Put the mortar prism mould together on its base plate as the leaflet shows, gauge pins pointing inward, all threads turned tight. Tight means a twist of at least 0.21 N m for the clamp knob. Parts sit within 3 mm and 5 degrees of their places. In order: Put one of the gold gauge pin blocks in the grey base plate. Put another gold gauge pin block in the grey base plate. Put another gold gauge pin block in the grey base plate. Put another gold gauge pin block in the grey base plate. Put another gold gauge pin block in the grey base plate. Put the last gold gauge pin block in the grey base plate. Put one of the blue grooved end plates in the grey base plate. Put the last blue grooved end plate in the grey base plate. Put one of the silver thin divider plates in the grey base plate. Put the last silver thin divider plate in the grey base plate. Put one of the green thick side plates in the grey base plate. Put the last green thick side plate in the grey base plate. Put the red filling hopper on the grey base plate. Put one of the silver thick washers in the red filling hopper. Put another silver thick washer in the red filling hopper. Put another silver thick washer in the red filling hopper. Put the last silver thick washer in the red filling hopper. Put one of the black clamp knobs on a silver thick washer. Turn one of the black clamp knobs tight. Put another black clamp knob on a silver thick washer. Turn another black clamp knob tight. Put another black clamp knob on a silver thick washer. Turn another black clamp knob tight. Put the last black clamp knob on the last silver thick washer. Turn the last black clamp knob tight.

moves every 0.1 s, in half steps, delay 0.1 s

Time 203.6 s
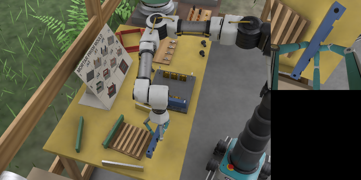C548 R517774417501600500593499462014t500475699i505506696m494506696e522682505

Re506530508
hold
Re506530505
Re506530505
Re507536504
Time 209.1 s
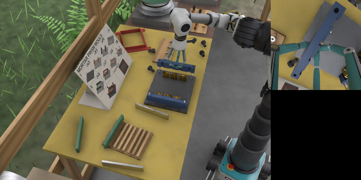C548 R547767528496600504470503405015t500476699i506506697m494506697e628720561

R504508495503500500500
R503508497
R501502496
R501496496
hold
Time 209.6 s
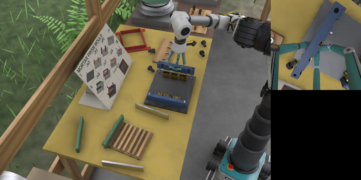C548 R547771528496600505470504405015t500476699i506506697m494506697e629721560

hold
hold
hold
R502488494
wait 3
R499494492507500498500
R498498490511500496500
R498502490511500496500
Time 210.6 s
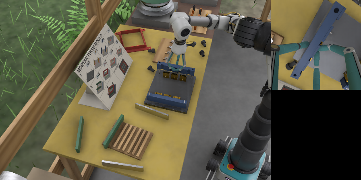C548 R547772527497600507470505405014t500475699i506506697m494506697e629722560

R498502493
R499500494
R499496494499500502500
R499494494493500502500
R501492496489500504500
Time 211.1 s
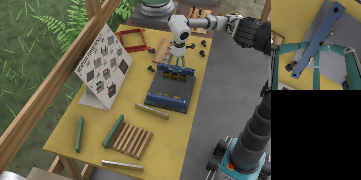C548 R547774527498600510470509405014t500475699i506505697m494505697e626721561

R502492494
R505490494
R505490491
R506490492
R504490493499500502500
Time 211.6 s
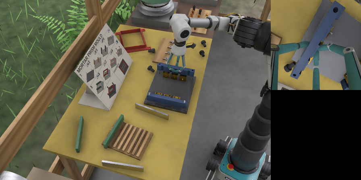C548 R547774527496600505469504405014t500474699i506505697m494504697e629723559

hold
R499490494
R497492495
R498494496
R500498497500500500500
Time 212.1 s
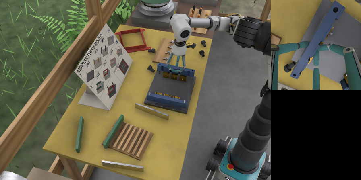C548 R547775527496600504469503405014t500474699i506505697m494504697e630723559

R503506497497500500500
R504512498
R504510498
R504502498499500502500
hold
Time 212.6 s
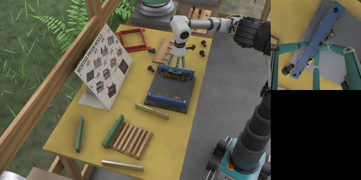C548 R547778528496600502470501405014t500474699i506505697m494505697e632724558

hold
hold
R501498496t500529489i493489495m506489495
Rt500510498i499494499m501494499
Rt500499500i501500500m499500500
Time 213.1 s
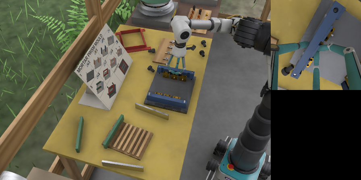C548 R547778528495600502469500405014t500475699i505506696m494505697e633724557

R500496497t500498500i502500501
Rt500494501i504503501m497504501
Rt500491501i514508502m486508502
Ri516509502m483509502
Rt500496500i517509502
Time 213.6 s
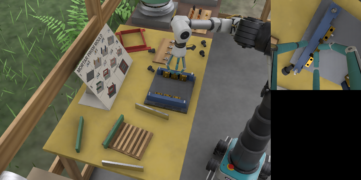C548 R547778528495600502469501405030t500468699i513508697m485509698e633724558

Rt500501500i514507502m493503501
Rt500503500i512506502m497501501
Rt500504500i506503501
Ri503501501
hold
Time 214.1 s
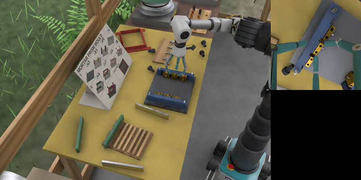C548 R547778528495600502469501405047t500470699i526516699m475514700e633724558

Ri503501502
hold
Ri503501502
hold
R501492496500500500500i503500501
R501478496
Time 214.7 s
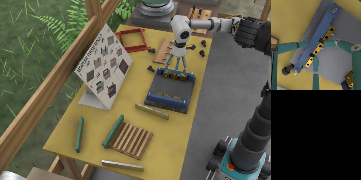C548 R547778528495600502469500405046t500470699i525515700m475514700e633724558

R500454497498500499500
R500426497498500496500i500500499
R501408498i498500499
R498400499497498495500
R500408497
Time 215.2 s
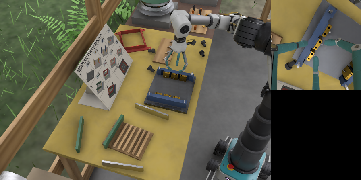C548 R547768528497600501469500405047t500470699i527515700m475514700e629721560

R500426497498500496500
R500450497
hold
hold
hold
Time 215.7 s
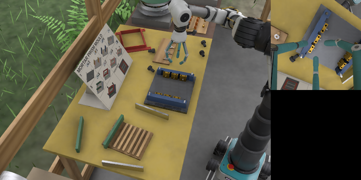C548 R547754528499600500470499405046t500470699i526515700m475514700e622716564

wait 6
R499500494
R498502490498496499500
R492506478496490499500
R485510462493482499500
R479516444490476500500
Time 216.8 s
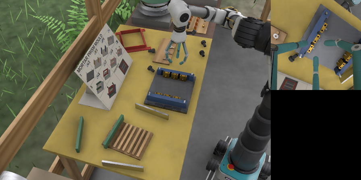C548 R547755526500600499471499404046t500470699i526515700m475514700e621716564

R473518426487468500500e446528489
R468522406483458499500e433536484
R465522388480450502500e423540478
R464522371477442502500e412540471
R465518357476436504500e403540467
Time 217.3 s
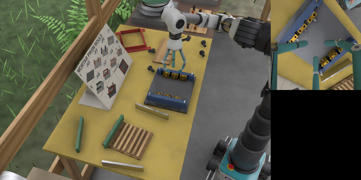C548 R541759510502599489496489401046t500470699i526515700m475514700e610722561

R465512344476428506500e392538458
R469506334475422508500e385536451
R474498328475416511500e377526445
R482490324476412514500e371516440
R488482324478408518500e369506436
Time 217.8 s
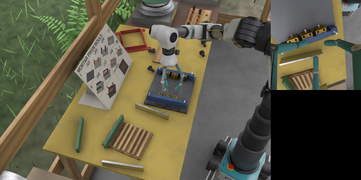C548 R535762478508596475546474415046t500470699i526515700m475514700e588729553

R495476330478406521500e368494430
R502470338481402523500e368478427
R506466349484402526500e372462425
R508464364488402527500e377446426
R507464381491404529500e386432431
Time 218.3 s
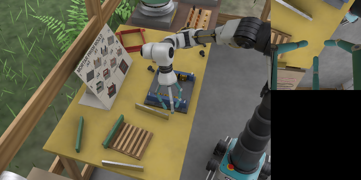C548 R534757443514594469592476468046t500470699i526515700m475514700e559726538

R505466403496408530500e396418437
R501468423499412530500
R496472442503418528500
R492480462504424527500e440396466
R487488481506430524500e455396479
